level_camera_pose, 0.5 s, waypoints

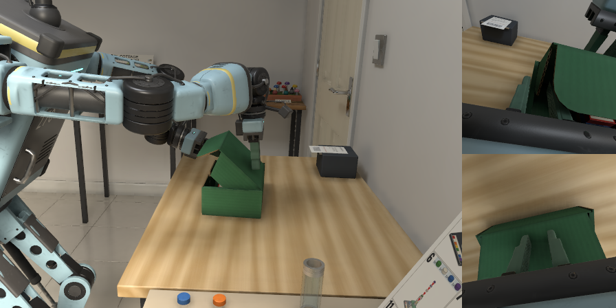R 73 325 998, 10 99 -1, -11 0 -99, 28. L -6 337 1115, 95 30 -9, -10 1 -100, 28. Base. Camera 437, 1 29 96, 100 -2 0
R518581499510599499489500401028 L499584529595530491490501400028 B500500500

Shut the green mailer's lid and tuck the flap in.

L491574539591540492491500400028
